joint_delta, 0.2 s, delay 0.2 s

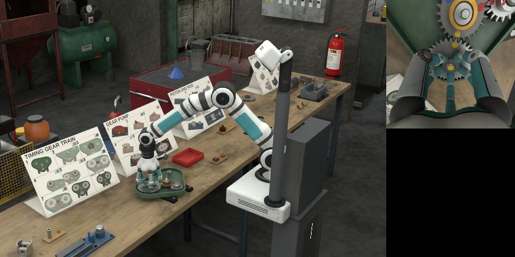R joints -30 33 95 0 52 -78, 557 284 57, 0 0 -100, -30 96 0, 31, tips 0 -24 145, 23 -8 145, 14 19 145, -14 18 145, -22 -7 145. Torso joints 627. Base. Camera -813 1761 1247, 55 -73 -41, -80 -60 0

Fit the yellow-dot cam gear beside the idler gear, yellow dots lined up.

R500501500500499500499t500499500i501500501m501500501r500500500l499500501 B500500500
